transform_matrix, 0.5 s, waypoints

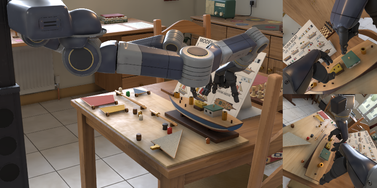R 614 -204 176, 2 -2 -100, 3 100 -2, 71, tips 15 -12 123, 16 105 124, 6 44 74, -10 40 66, -22 39 60. L 611 -72 145, 1 1 -100, -100 3 -1, 30, tips 15 -24 124, 24 -70 125, 7 -70 126, -10 -40 66, -21 -39 59. Base. Camera -359 -1230 651, 50 81 -32, 85 -52 -1
right matrix: -0.999 0.026 0.022 0.614 0.025 0.999 -0.019 -0.204 -0.022 -0.019 -1.000 0.176; gripper: 0.071; thumb: 0.015 -0.012 0.123; index: 0.016 0.105 0.124; middle: 0.006 0.044 0.074; ring: -0.010 0.040 0.066; little: -0.022 0.039 0.060
left matrix: -0.033 -0.999 0.014 0.611 -0.999 0.033 0.006 -0.072 -0.006 -0.014 -1.000 0.145; gripper: 0.030; thumb: 0.015 -0.024 0.124; index: 0.024 -0.070 0.125; middle: 0.007 -0.070 0.126; ring: -0.010 -0.040 0.066; little: -0.021 -0.039 0.059
base: 0.000 0.000 0.000

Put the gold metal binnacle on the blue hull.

right matrix: -0.971 0.237 0.013 0.589 0.236 0.971 -0.024 -0.148 -0.018 -0.021 -1.000 0.159; gripper: 0.059; thumb: 0.015 -0.003 0.125; index: 0.015 0.095 0.126; middle: 0.007 0.044 0.073; ring: -0.010 0.040 0.065; little: -0.021 0.039 0.058
left matrix: -0.277 -0.956 0.099 0.565 -0.961 0.272 -0.056 0.015 0.026 -0.111 -0.994 0.186; thumb: 0.015 -0.025 0.124; middle: 0.006 -0.070 0.126
